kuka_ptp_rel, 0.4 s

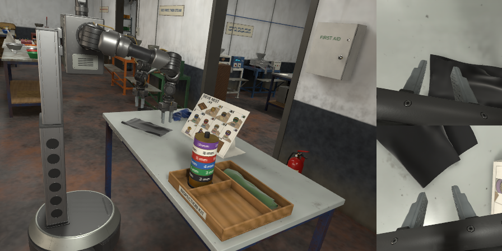R joints 78 11 -110 78 -65 -7 57, 529 -113 99, 0 0 -100, 98 18 0, 43. L joints 84 28 -122 103 -56 -13 12, 456 227 99, 0 0 -100, 50 -87 0, 43. Torso joints 884. Base. Camera -119 -1567 654, 46 82 -34, 89 -45 12

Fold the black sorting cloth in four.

R: PTP_REL {A1 -0.10, A2 0.32, A3 -0.04, A4 0.66, A5 0.11, A6 -0.33, A7 0.04}
L: PTP_REL {A1 0.00, A2 -0.35, A3 -0.26, A4 0.80, A5 0.06, A6 -0.52, A7 -1.49}
